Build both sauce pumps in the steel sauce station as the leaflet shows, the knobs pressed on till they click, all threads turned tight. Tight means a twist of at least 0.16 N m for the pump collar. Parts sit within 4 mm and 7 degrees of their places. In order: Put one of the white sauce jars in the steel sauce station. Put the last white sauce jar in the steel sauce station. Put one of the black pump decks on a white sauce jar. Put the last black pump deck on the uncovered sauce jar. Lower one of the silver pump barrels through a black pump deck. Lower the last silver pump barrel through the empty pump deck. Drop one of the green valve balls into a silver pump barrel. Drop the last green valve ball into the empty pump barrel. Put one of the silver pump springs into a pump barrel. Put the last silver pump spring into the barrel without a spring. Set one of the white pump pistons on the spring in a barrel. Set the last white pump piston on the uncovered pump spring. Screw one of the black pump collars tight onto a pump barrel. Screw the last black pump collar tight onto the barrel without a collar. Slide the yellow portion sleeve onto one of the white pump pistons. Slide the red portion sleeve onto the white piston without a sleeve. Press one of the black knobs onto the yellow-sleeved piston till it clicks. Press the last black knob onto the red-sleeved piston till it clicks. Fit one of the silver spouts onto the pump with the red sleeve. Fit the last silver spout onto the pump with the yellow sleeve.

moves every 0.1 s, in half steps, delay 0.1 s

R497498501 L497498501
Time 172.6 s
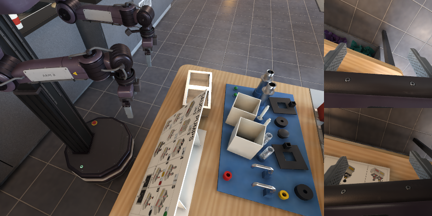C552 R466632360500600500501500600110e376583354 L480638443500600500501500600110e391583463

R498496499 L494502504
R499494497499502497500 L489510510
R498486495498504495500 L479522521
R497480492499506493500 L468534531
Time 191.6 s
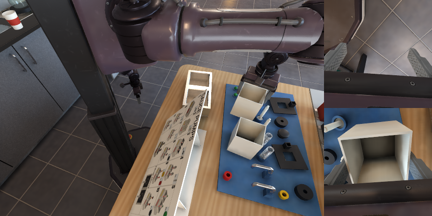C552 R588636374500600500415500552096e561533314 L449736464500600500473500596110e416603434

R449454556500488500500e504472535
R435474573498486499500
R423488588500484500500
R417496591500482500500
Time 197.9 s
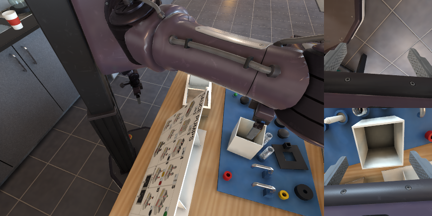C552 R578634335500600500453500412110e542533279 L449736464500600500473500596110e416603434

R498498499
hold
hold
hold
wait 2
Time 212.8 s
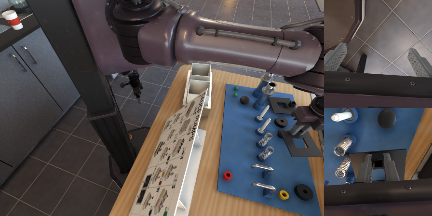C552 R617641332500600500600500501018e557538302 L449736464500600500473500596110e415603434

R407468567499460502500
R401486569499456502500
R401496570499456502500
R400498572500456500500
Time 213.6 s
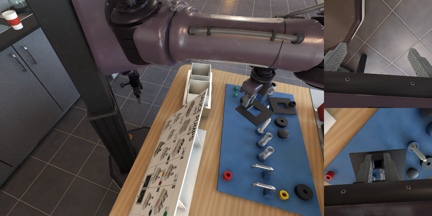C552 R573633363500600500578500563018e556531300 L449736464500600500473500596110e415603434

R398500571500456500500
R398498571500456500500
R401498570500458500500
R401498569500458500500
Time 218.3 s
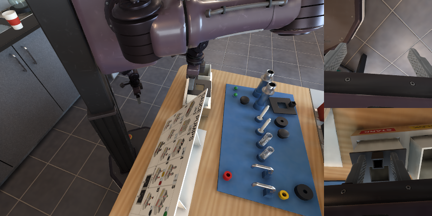C552 R529639393500600499521501598042e563536338 L449736464500600500473500596110e416603434

R499452497
R498456499
R498468499
R499484497
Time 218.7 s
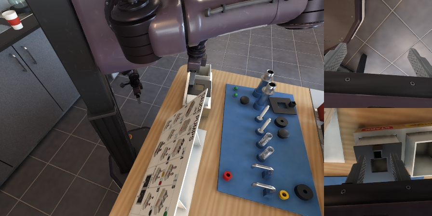C552 R529630393500600500521500598042e562530336 L449736464500600500473500596110e416603434

hold
hold
hold
B502501506
B506502520
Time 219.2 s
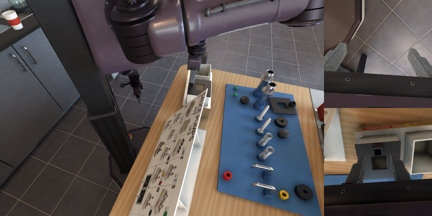C552 R529628393500600500521500598042e563529336 L449736464500600500473500596110e415603434

B510503536
B514505550
B518506560
B520507566
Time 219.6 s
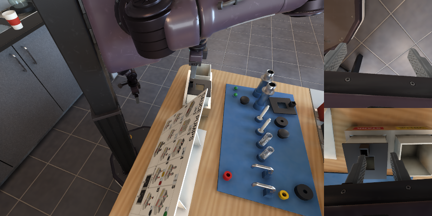C552 R531628405500600500509500600042e573529355 L443736465500600500462500592110e413603431

B520507568
R496498498 B519507566
B516507559
B513506548
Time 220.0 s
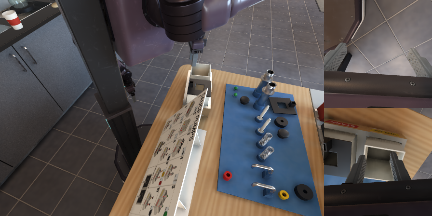C552 R532628425500600500488500599042e583529384 L433736467500600500444500583110e411603427

B510503534
B506501518
hold
hold
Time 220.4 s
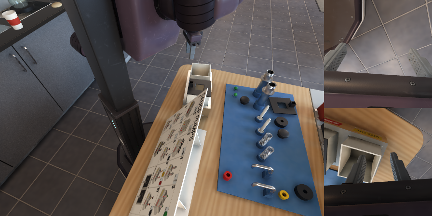C552 R531628434500600500480500598042e585529394 L429736467500600500437500577110e411603425

hold
hold
hold
hold
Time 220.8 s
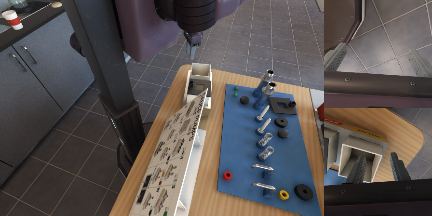C552 R530628434500600500480500598042e585529394 L429736467500600500437500578110e411603426

hold
hold
R510498494500508500500
R524500487500520500500
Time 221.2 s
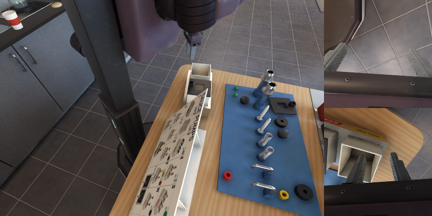C552 R531628434500600500481500598042e585529393 L429736467500600500437500578110e411603426

R546500477500538500500
R568500468500554500500
R589498460502572501500
R602498453501584498500
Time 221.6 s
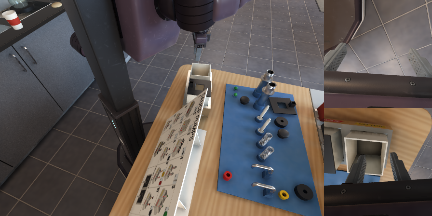C552 R540628430500600500507500600042e589530383 L429736467500600500437500578110e411603426

R608500449501590498500
R612500451500590500500
R612498451500590500500e495504403
R609498452500590500500
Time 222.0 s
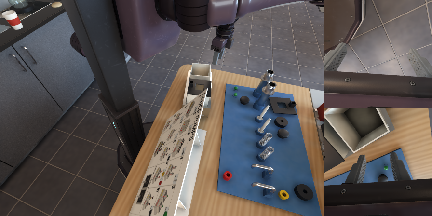C552 R564628420500600500567500574042e593532358 L429736467500600500437500578110e411603426

R608498454500590500500
R609500452498590499500
R610500450498590499500
R609498452501590498500
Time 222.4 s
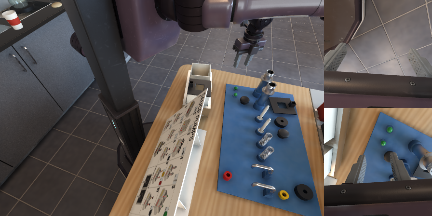C552 R592628408499600500600501505042e590535338 L429736467500600500437500578110e411603426

R611498453501590498500e491502476
R609500452498590499500
R608504454498590499500
R608512454501590498500
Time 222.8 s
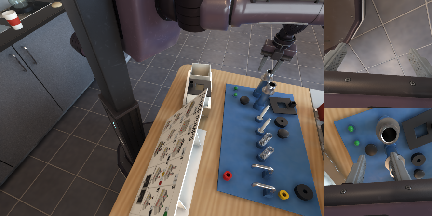C552 R617628398499600500579501439042e589536335 L429736466500600500437500578110e411603426

R608530454501588498500
R605550454498588499500
R597572459498580499500
R582586468499566497500
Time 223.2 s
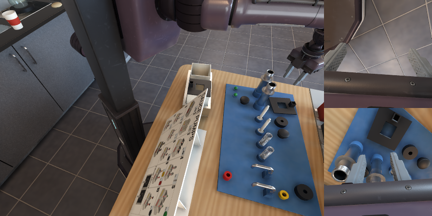C552 R638635389499600500531501405042e591540340 L429736466500600500437500578110e411603426

R557584478499546497500
R533572487501530498500
R513548495501514498500
R502528501
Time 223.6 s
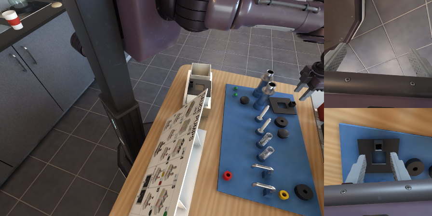C552 R653654383499600500491500400042e592553355 L429736467500600500437500578110e411603426

R497512501
hold
R497498501
hold
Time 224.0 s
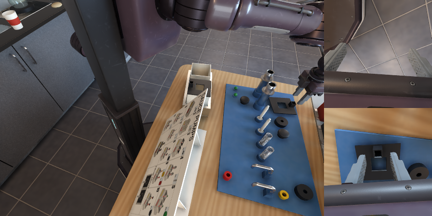C552 R653657384500600500491500400042e592554356 L429736466500600500437500578110e411603426

hold
hold
R496496503
R495496502
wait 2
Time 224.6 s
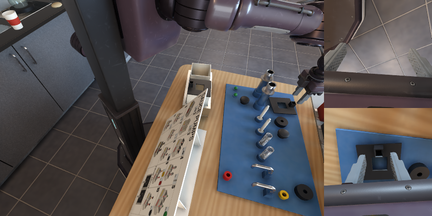C552 R653657384500600500491500400042e592554355 L429736466500600500437500578110e411603426

hold
R496512500500504500500
R494528499500506500500
R492538498
R494540499499502497500
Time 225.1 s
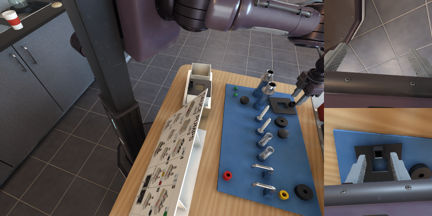C552 R652661384499600500489500401042e592557357 L429736466500600500437500578110e411603426

R496532500499502497500
R497520501
R497510501
hold
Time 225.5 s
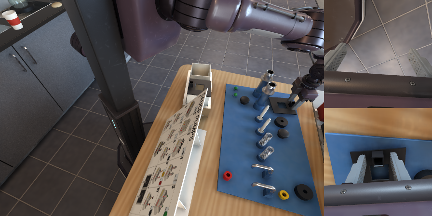C552 R652668384500600500488500401042e591561360 L429736467500600500437500578110e411603426

hold
hold
R498496499500500500460
R498496499500500500460
R496498500500500500460
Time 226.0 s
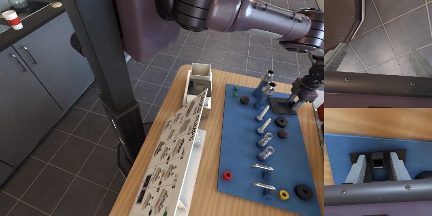C552 R652668384500600500488500401042e591561360 L429736466500600500437500578110e411603426

R496498500
R497498501500500500473
hold
R497492501
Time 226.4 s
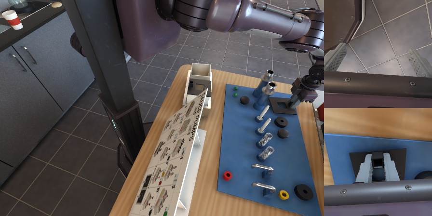C552 R652668384500600500488500401018e591561361 L429736466500600500437500578110e411603426

R496482498
R496462498
R496442498
R498422499e508448473
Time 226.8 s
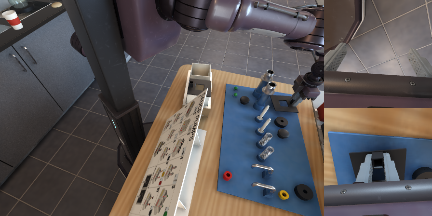C552 R652661384500600500488500401018e592556356 L429736467500600500437500578110e411603426

R497404501e504442469
R496394500
R494392499
R488400503500494500500
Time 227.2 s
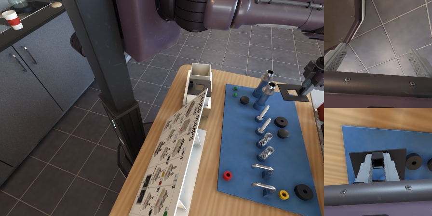C552 R652642384500600500488500401018e593546349 L429736467500600500437500578110e411603426

R473416510500482500500
R452438517499466502500e491462472
R426460525499448502500e488464465
R404478535500432500500e486478460
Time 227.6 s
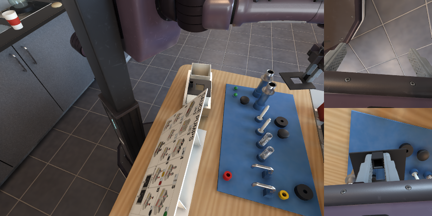C552 R642625387500600500513500401018e590535339 L429736466500600500437500578110e411603426

R388490540500418500500e486488465
R382498544499412502500
R380502543499412502500
R379502545501412503500
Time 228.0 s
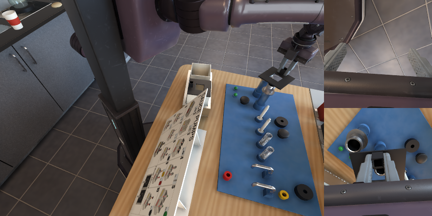C552 R617625396501600500570499429018e588534332 L429736466500600500437500578110e410603425

R378506544501410503500
R379508545500410500500
R379510545500412500500e512488535
R380512543499412502500
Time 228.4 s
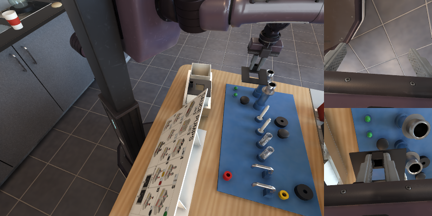C552 R594626404501600500598499481018e588533334 L429736466500600500437500578110e410603425

R380512543499412502500
R380512543500412500500
R380512543502412501500
R380512543499412502500e512494607
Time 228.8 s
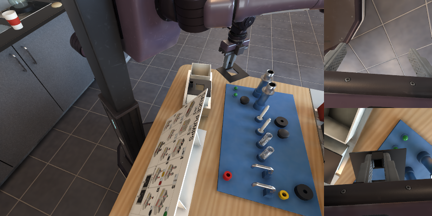C552 R565630414501600500584499555018e592532353 L429736467500600500437500578110e410603425

R381512541500412500500e502494623
R391512539500420500500
R407508534499432502500
R429506524499448502500
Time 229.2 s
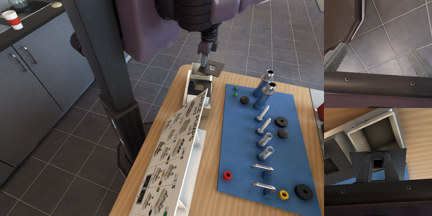C552 R541632423500600499537500593018e591532379 L429736467500600500437500578110e411603426

R454504514502466501500
R475502506502482501500
hold
hold
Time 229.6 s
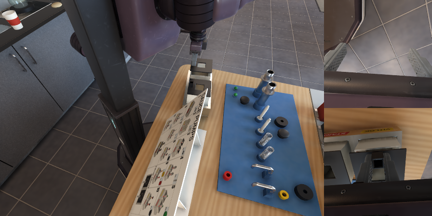C552 R535633425500600500521500598018e588532386 L429736467500600500437500578110e411603426

hold
hold
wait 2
R502500496
R503500495
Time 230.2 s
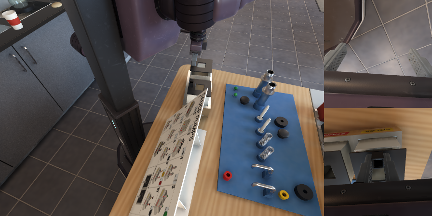C552 R535633425500600500521500598018e589532386 L429736467500600500437500578110e411603426

hold
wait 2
R498500499
R498506499
R499510497
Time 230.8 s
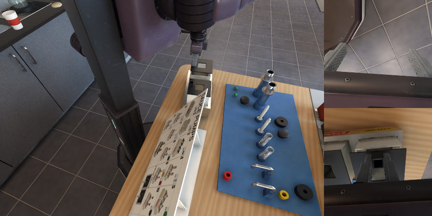C552 R535633424500600500521500598018e589533386 L429736467500600500437500578110e411603426

R499510497501498498500
R499510497
R499510497
R499510497
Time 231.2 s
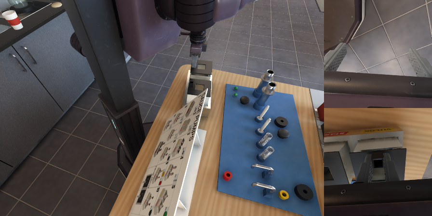C552 R535636424500600500520500598018e589534387 L429736467500600500437500578110e411603426

R499510497
R501510498
R500510500
R498508499
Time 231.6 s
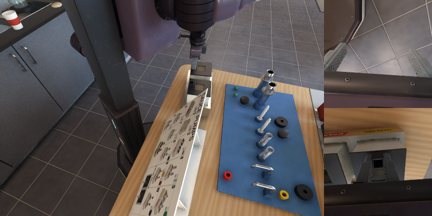C552 R535639424500600500520500598018e589536387 L429736467500600500437500578110e411603426

hold
hold
R499502497500500500536
hold
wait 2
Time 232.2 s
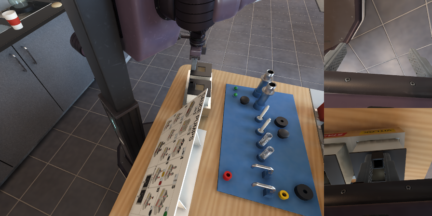C552 R535639424500600500520500598018e588536387 L429736467500600500437500578110e411603426

hold
R499500497
hold
hold
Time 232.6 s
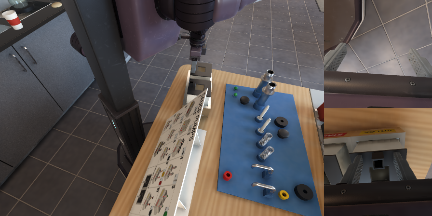C552 R535640424500600500520500598054e588537387 L429736467500600500437500578110e411603426

R499496497
R499490497
R504480497500502500500
R511466496500508500500
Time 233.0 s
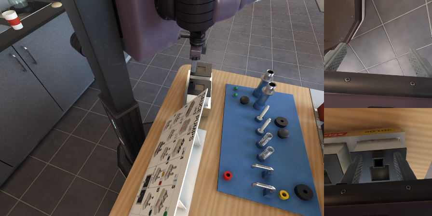C552 R535638424500600500520500598054e589536387 L429736467500600500437500578110e411603426

R528456493500516500500
R551456486500528500500
R574464479500542500500
R594478474500554500500e512484400
